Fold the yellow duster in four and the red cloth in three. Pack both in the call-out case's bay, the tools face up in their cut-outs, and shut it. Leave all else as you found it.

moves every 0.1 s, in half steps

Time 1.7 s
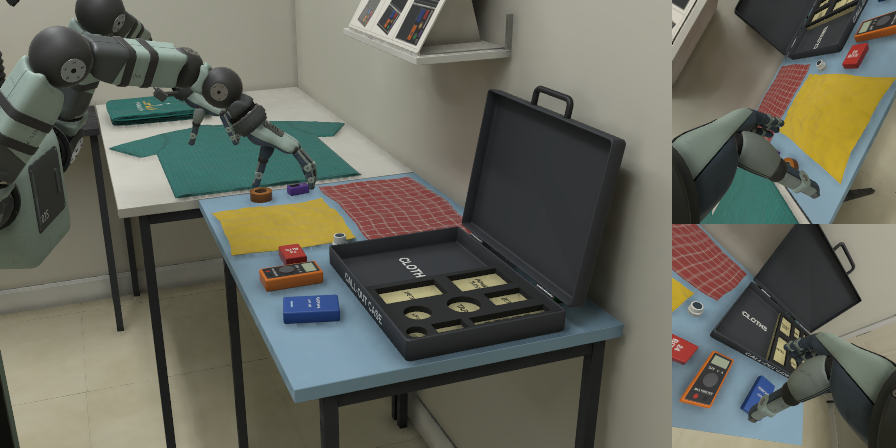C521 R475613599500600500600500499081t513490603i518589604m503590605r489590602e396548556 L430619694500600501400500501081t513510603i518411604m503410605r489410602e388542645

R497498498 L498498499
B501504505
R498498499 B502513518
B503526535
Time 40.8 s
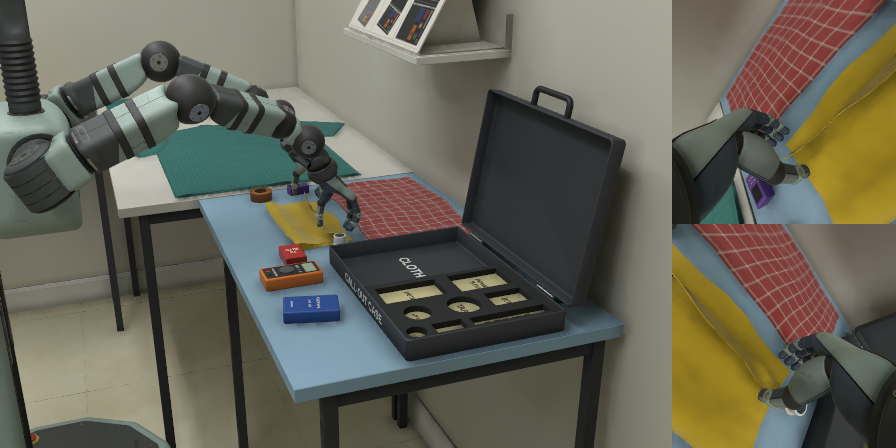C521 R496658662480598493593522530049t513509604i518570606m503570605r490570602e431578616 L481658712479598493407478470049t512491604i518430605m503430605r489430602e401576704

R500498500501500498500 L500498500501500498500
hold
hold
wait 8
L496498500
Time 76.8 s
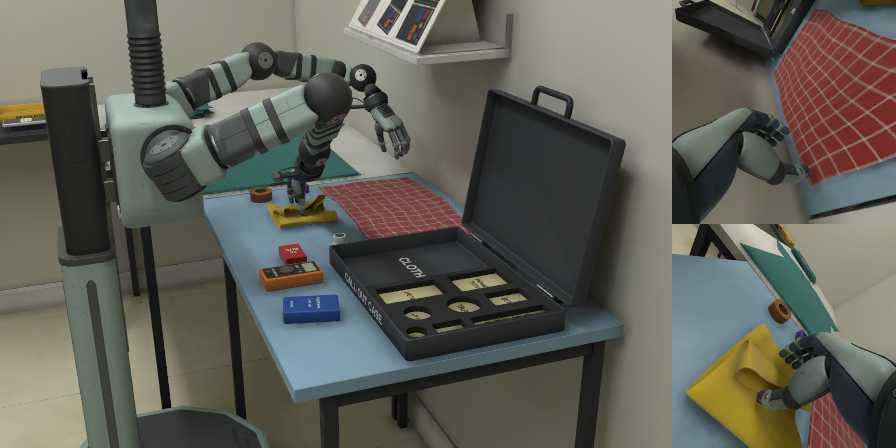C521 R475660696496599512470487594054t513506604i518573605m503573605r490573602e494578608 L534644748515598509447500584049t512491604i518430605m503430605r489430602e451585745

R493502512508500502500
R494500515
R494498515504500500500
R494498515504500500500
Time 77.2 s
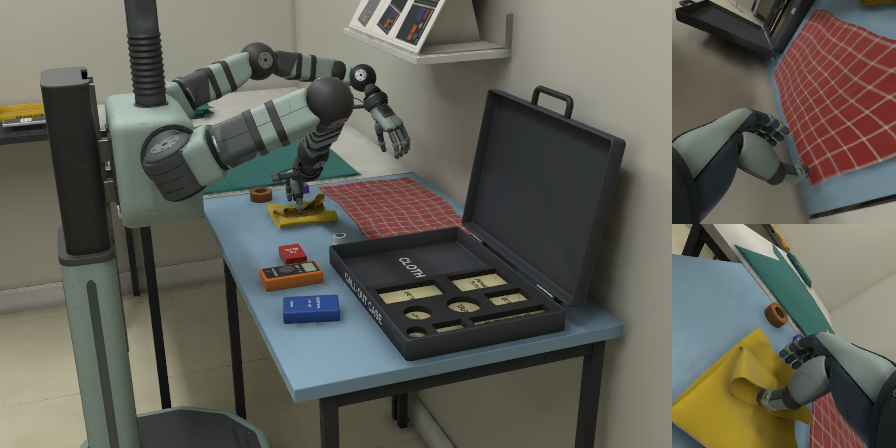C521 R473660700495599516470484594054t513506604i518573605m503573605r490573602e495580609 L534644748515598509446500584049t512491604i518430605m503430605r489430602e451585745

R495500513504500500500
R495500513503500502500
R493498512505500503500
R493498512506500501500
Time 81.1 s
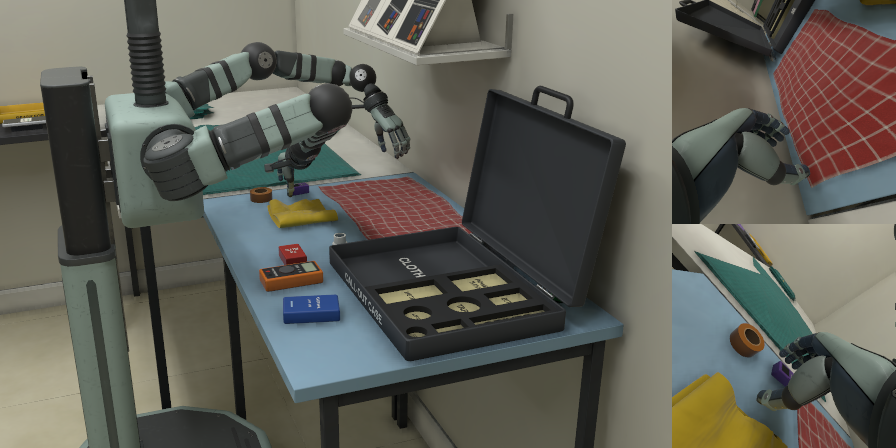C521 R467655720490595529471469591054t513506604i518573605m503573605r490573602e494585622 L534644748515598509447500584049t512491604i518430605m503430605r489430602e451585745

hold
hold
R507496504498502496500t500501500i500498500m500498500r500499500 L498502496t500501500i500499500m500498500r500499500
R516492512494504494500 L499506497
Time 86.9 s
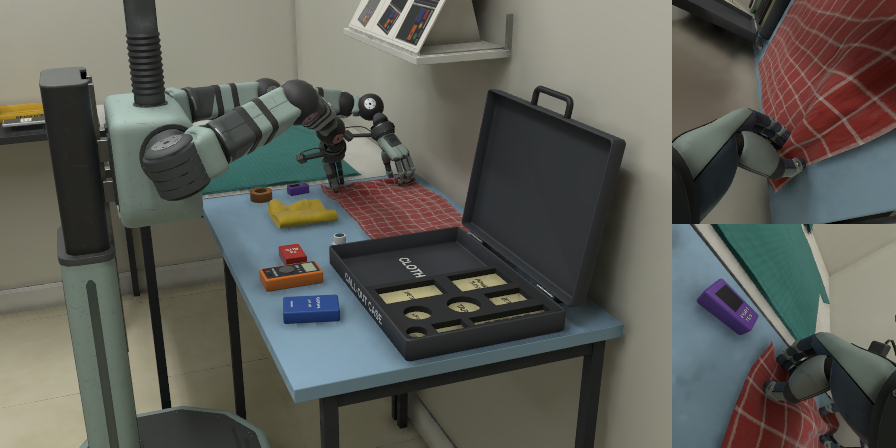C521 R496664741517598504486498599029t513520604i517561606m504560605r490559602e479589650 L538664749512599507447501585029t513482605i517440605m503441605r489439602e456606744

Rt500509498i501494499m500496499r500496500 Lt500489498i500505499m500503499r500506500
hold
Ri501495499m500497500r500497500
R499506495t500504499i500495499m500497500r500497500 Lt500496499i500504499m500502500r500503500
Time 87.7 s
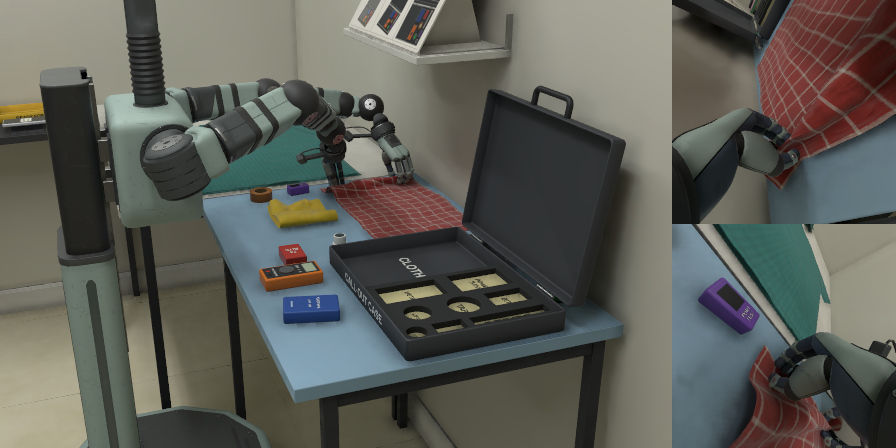C521 R496665741517598503486499599010t513531602i517553604m504554605r490552602e479589650 L538664749512599507447501585010t513469602i517447604m503446604r489448602e456607744

Rt500497501i500501501 Lt500502501i501500500r500501500
Rt500497501r500498500 Lt499503502i501499501m500500501r500501500
Rt500497501 Lt499504502i500498501
Lr500502500
R499506497t500498501 Li500499501m500501500r500502500
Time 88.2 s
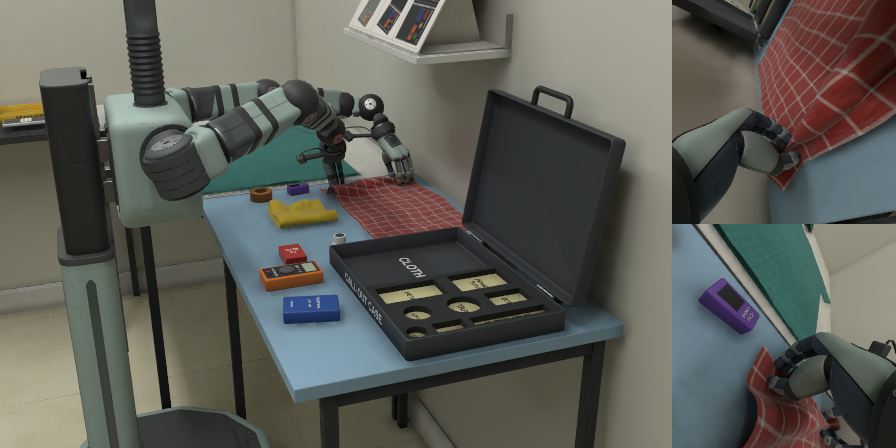C521 R496665741517598503486499599014t513527604i517552604m504553605r490550602e479589651 L538664749513599507447501585013t513472604i517447605m503446605r489450602e456607744

Rt500498501i500502501
R500506496 Lr500501500
Lr500501500
Rm500500501r500499500
hold
Lt500499500i501500500m500501500
Rt500494500i501506501m500504500r500506501 Lt501494498i500503499m500502499
Rt500486501i501514501m500512500r500516501 Lt501488496i500506498m500504499r500501500
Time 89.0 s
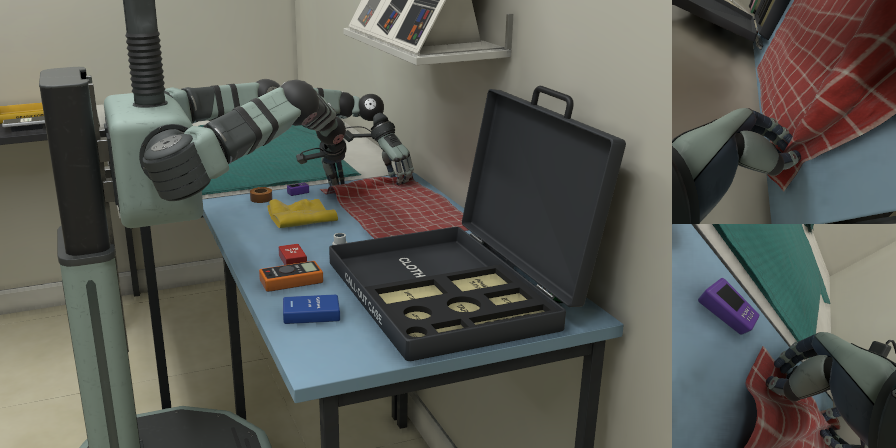C521 R496665741517598503486499599017t513524604i517553604m504556605r490552603e479589651 L538664749513599507447501585009t513470603i517449604m503449604r489452602e456607744

Rt500482501i501519501m500516500r500520500 Lt502486495i500508498m500505499
Rt500483500i500519501m500514500r500514499
Rt500484500i500518501r500510499 Lt501492497
Rt500488499i500516500 Lt501491497i499505499m500503499r500501500
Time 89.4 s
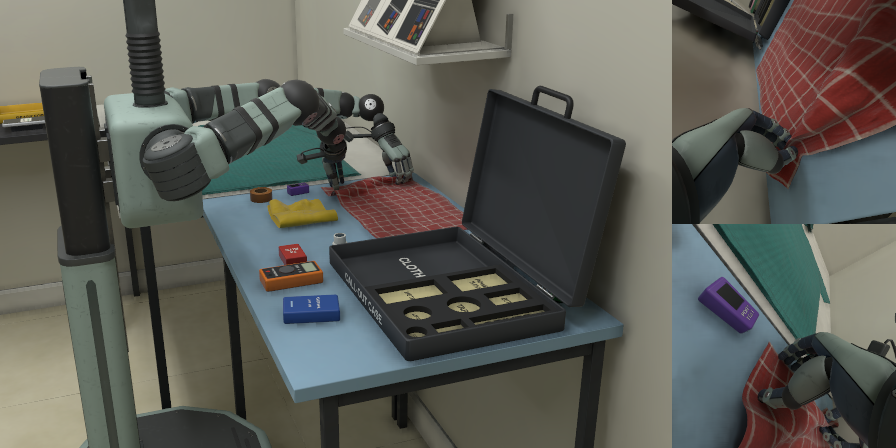C521 R496664740517598504486499599052t512506605i517570605m503571605r490571603e479589650 L538664749512599507447501585001t513465602i518452604m503451604r489452602e456607744

Rt500495500i501512500
Rt500501500i501508499 Lr500502500
Ri501503500m500499500r500499500 Lt501490496i500506498m500504499
Rt501509500i501494500m500497499r500495500
Rt501516499i500489500m500495499 Li500507498
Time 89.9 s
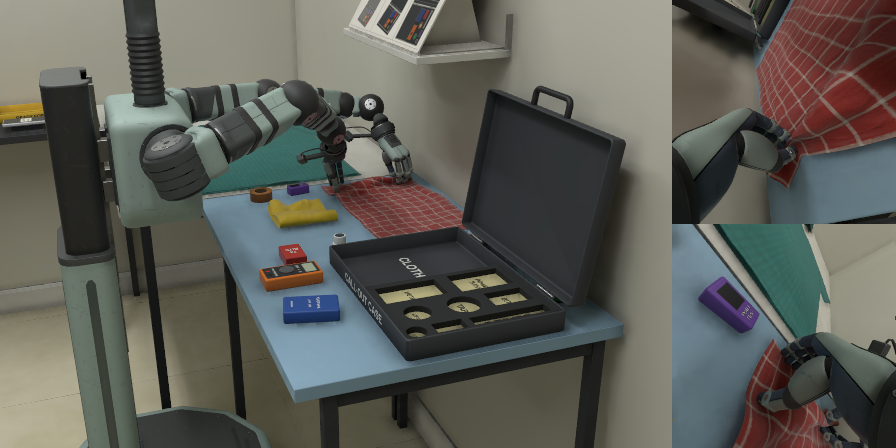C521 R496665740517598503486499599055t512506604i517577605m503571605r490571602e479589650 L538664749512599507447501585000t513465602i517452604m503452605r489454602e456607744

Rt501519498i500487500m500495499r500496500 Lr500501500
R498506496t501512499i500489500m500495500r500495500 L495504497
Ri501492500m500495500r500493500 Lt501489496
Rt500499500m500495500r500493500
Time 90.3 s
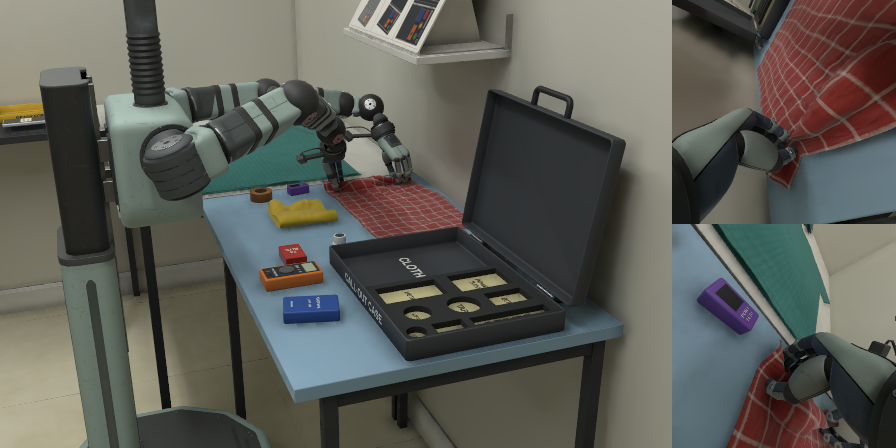C521 R496664741517598504486499599031t513522603i517567605m504564605r490564602e479589651 L538664749512599507447501585000t513465602i517452604m503452605r489455602e456607744

Rm500496500r500494500 L496502500
Rt500497501r500496500 Li500507498m501504499
Rr500497500 Lr500501500
Rt500498501 L495502497
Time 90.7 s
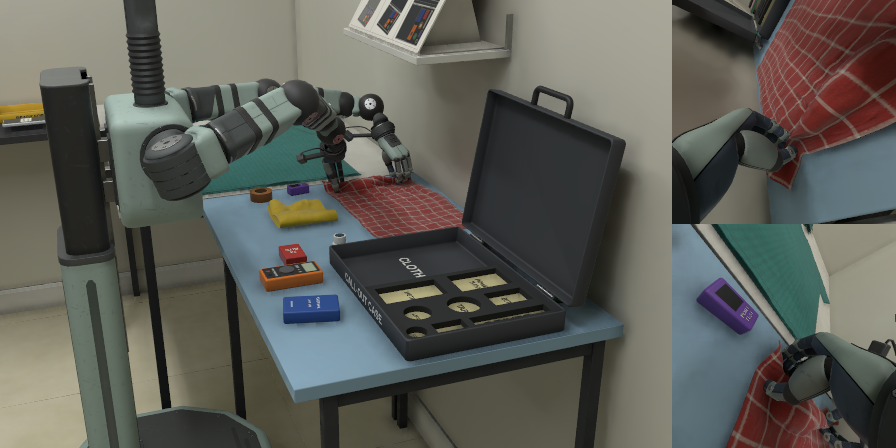C521 R496664741517598504486498599031t513520604i517565605m504561604r490558602e479589650 L538664749512599507447501585000t513465603i518452605m503453605r489456602e456607744

Li500508497m500504498
Rr500499500 Lt501488495
Rt500498500
R499506495
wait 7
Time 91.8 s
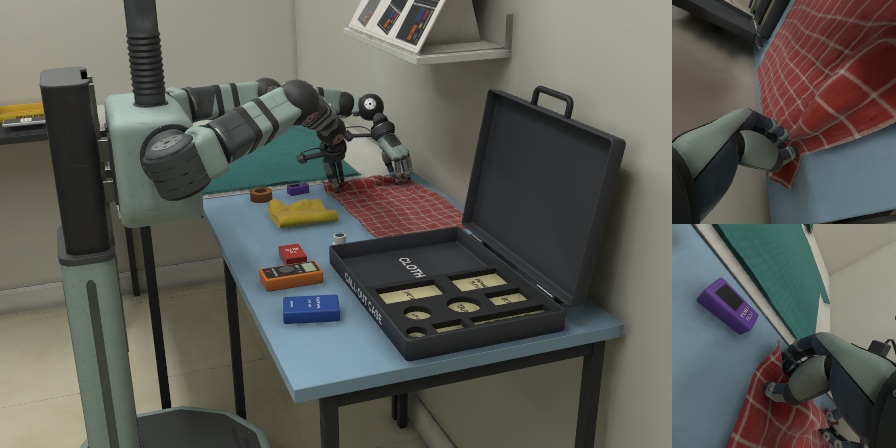C521 R496664741517598504486499599032t513518604i517564605m504560604r490556602e479589650 L538664749512599507447501585000t513465603i518452604m503453605r489456602e456606744

R499508495503500499500e510516494
R500508493506500501500t500499500r500502500e517518487
R500508493506500501500m500501500r500505500e511508490
Rm500502501r500506500e504506498
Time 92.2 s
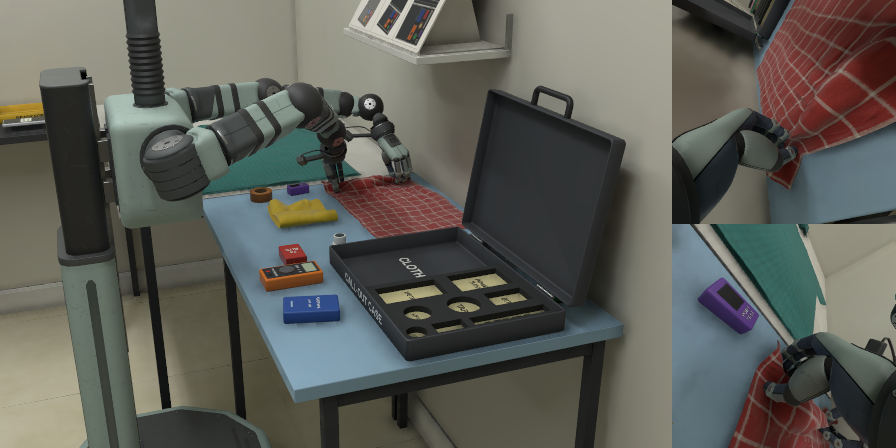C521 R496664740517598508486495599031t512518604i518563605m504561605r490558602e481590648 L538664749512599507447501585000t513465603i518452604m503453605r489456602e455606744

Rt500497501 L497502498
Rt501497501
Rt501500501m500498500r500497500
Rt501504501i500496501m500495500r500494500
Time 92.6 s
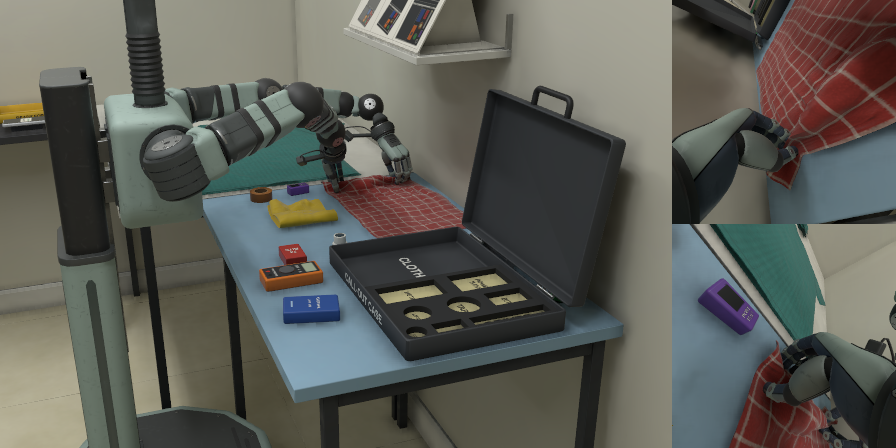C521 R496664741517598508486495599031t512518604i518562605m504562605r490562602e481590648 L538664749512599507447501585000t513465603i518452604m503453605r489456602e456607744

Rm500495500
Rt501504500i500495500m500495500r500496500
Ri500497499m500499499r500496500
Rt501508498i500495498m500498499r500495500
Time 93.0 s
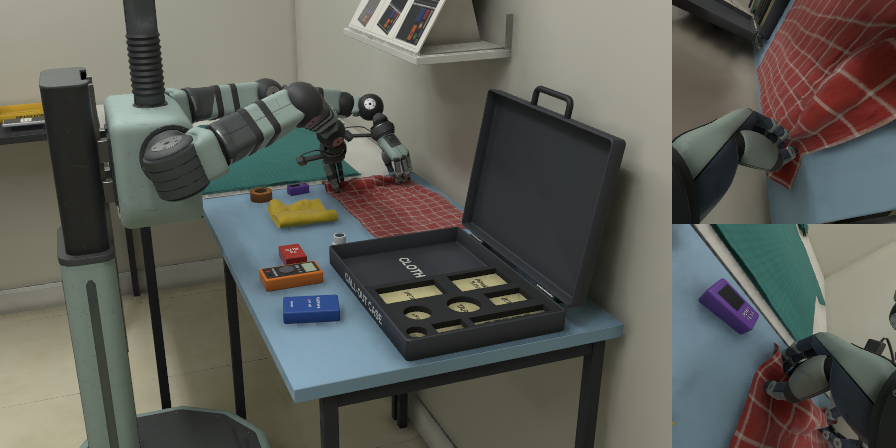C521 R496664740517598507486495599024t512520605i518557605m504556605r490556603e481590648 L538664749512599507447501585000t513465603i518452604m503453605r489456602e456607744

Rt501511497i500494498m500497499
Ri500495499
Rt502506499
Rr500499500
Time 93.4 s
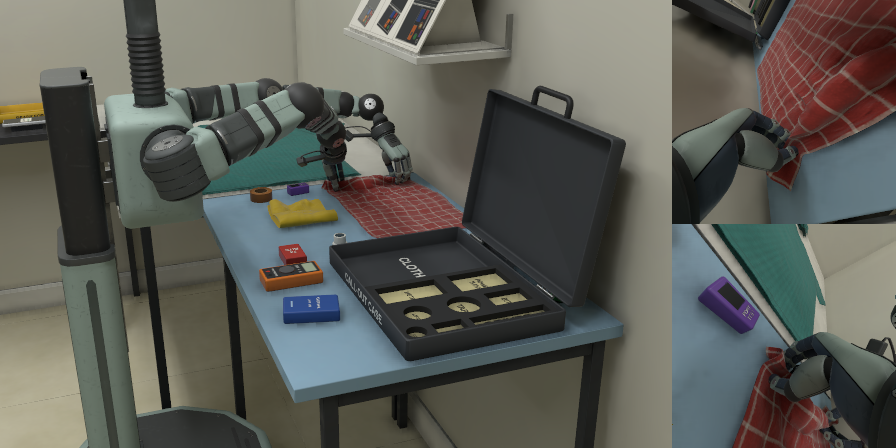C521 R496665741517598508486494599010t512530602i518552604m504553604r490552602e481590648 L538664749512599507447501585000t513465603i518452604m503453605r489456602e456607744

Rt501502500
Rt501502500i500499500m500499500r500498500
hold
Rt500500501i500499501
Rt500498501i500500501r500499500
Rt500496501i500501501m500500501r500499500
Rr500498500
hold
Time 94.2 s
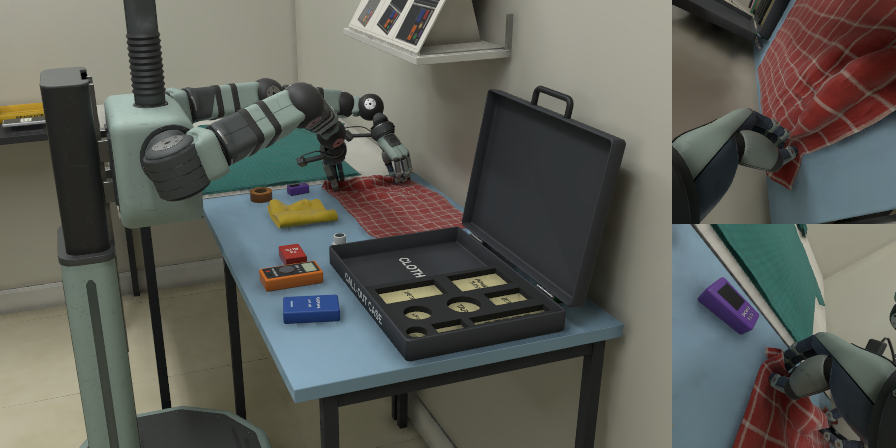C521 R496665741517598508486494599009t513530603i517551604m504553605r490548603e481590648 L538664749512599507447501585000t513465603i518452604m503453605r489456602e456606744

Rt500496501
Ri500502501
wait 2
Rt500498501i500501501
Rt501504500i500498500m500498500
Rt501510497i500495498m500496498
Rt502513495i500493497m500495498r500499500
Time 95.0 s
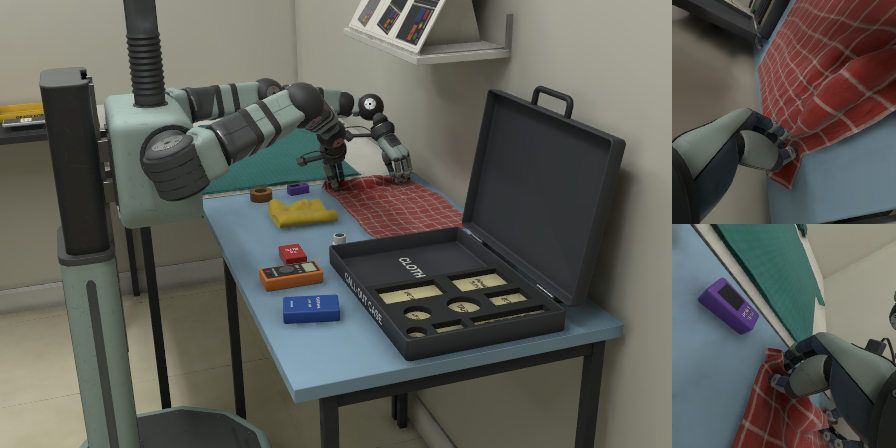C521 R496665741517598508486494599005t513532603i517549604m504551605r490548602e481590648 L538664749512599507447501585000t513465603i518452604m503453605r489456602e456607744

Rt501511496i500493498m500496499
Ri500495499
hold
R499504495i500494499m500497499r500498500
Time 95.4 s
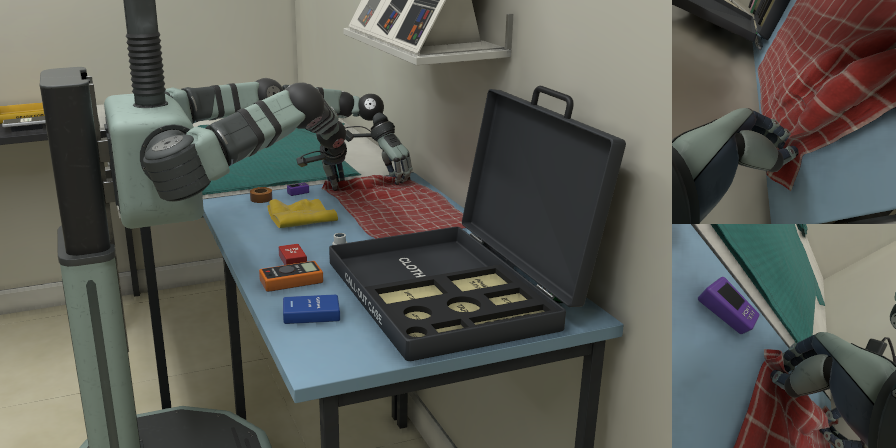C521 R496665741517598508486494599000t513535602i517547604m504548604r490547602e481590648 L538664749512599507447501585000t513465603i518452604m503453605r489456602e456606744

Rt501509497
Rm500497499
Rt501510497i500493498m500496499r500499500
R498504496t501510496r500499500
Rt501511496r500498500
R498504496i499492497m500495498
hold
R500502496
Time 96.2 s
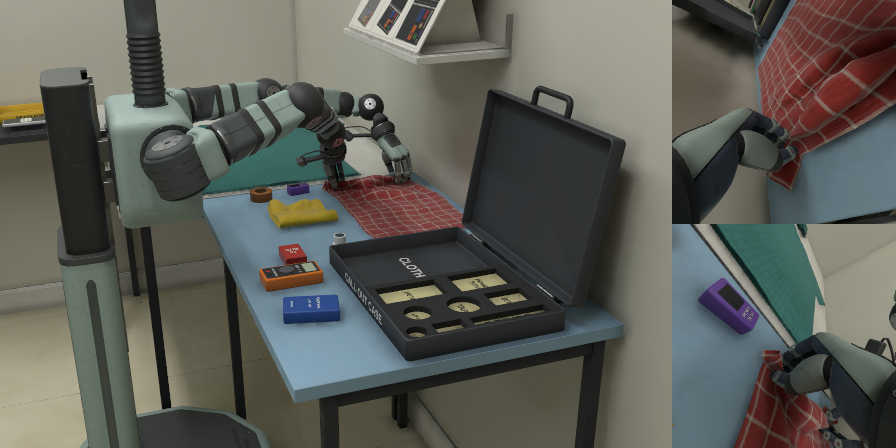C521 R496664740517598508486494599000t513535603i517547605m503547605r490543603e481590648 L538664749512599507447501585000t514465603i518452604m503453605r489456602e456606744

hold
hold
Rt502512495
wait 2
R500496496 L496496495500502500500
R500488496497498501500 L496488495501502498500
R501478494500496500500t501509497i500493498m501496499 L498478496502502497500
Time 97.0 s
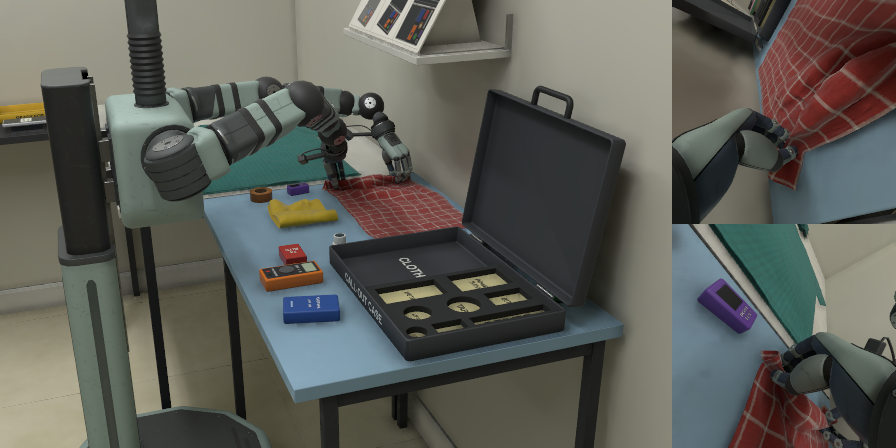C521 R496663740516598507485495599000t513536603i517547605m503547605r490543603e481589648 L538663749513599507448501585000t514465603i518452605m503453605r489456602e455605744

R501470491500496500500t500504499i500496499m501498500 L498470492502504497500
R503468488500496500500t500503499r500499500 L497468489504504498500
R504470486502496501500 L498472487504504498500
R505472484504496500500 L502474485505504496500
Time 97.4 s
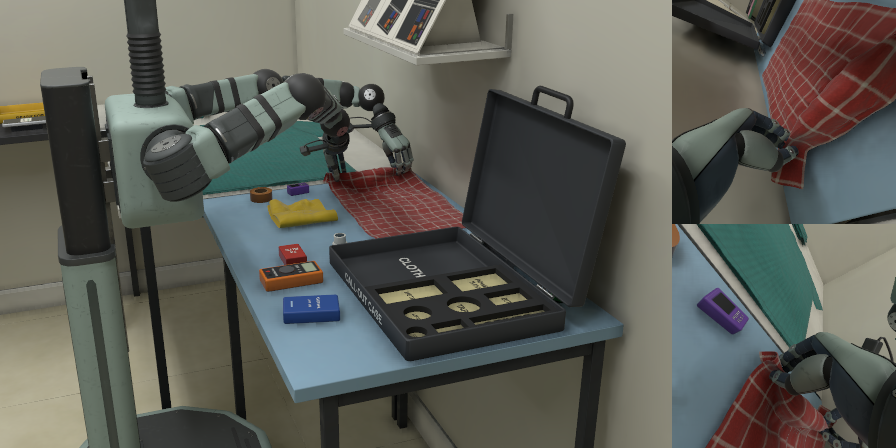C521 R497657738516598509482494598000t513535603i518547605m504547605r490542603e482585645 L539657747515598509450500587000t514465603i518452605m503453605r489456602e455601744

R507474481 L504476481507504497500
R507478476504498500500m500498499 L504478477507504500500
R508480475506498501500 L505478475507502500500
R509484473504496500500 L506482474507502500500
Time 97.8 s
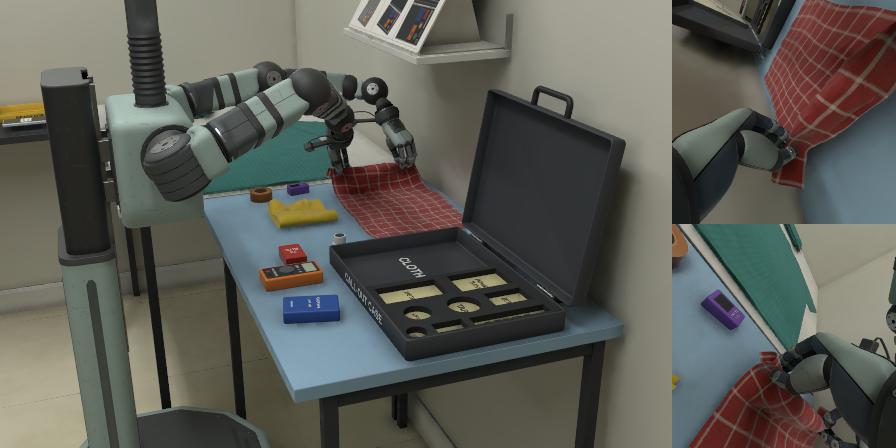C521 R499652734515598513480491598000t513535603i518547605m504547605r490542603e485581639 L541652744516598514452495588000t514465603i518452605m503453605r489456602e457596741

R509488473503496502500 L505486473510504499500
R510490471503498502500 L506490471508504498500
R510492468504498500500 L509490470507504500500
R509492470504498500500 L508492472507502500500
